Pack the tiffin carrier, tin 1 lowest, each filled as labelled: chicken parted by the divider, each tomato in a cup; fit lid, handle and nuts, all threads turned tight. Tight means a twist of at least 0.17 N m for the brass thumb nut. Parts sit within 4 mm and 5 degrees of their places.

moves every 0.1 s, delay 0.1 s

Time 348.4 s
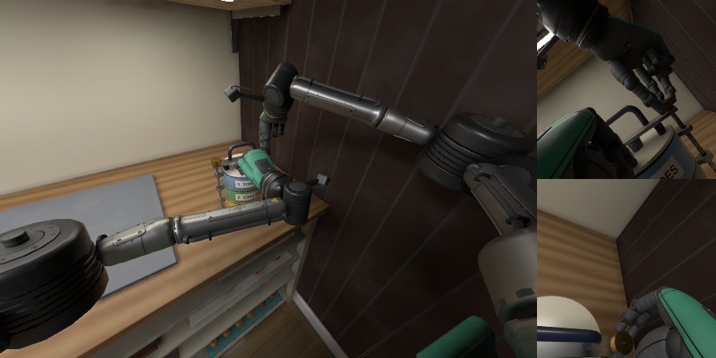C537 R504566382500600500507500600020t514529625i525563625m506565625r490542556l478541552e575529314 L493575358464571561537570439000t522456580i517453624m506456574r490460566l477461559e444554274

R502500501500509500500 Li501507497
hold
hold
R502500501499498500500t503512497i499495498m499494498
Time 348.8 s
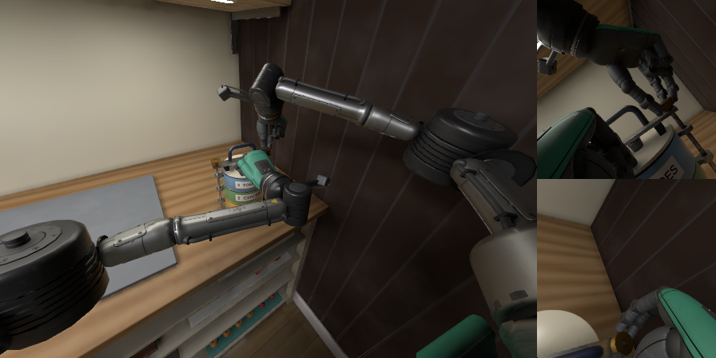C537 R503566382500600500520500598020t514528625i524562626m507565625r490543556l478542551e573529315 L493576358464571561537570439000t522456580i517452625m506456574r490460566l477461559e444554274

R502500501499495500500t501504499i500498499m500498499 Li502509496
R502500501500490500500t500499500i500501500m500501500
R502500500500484500500t500499500i500502500m500502500
R501500500499471500500t500499500i500502500m500503500 Li501509497
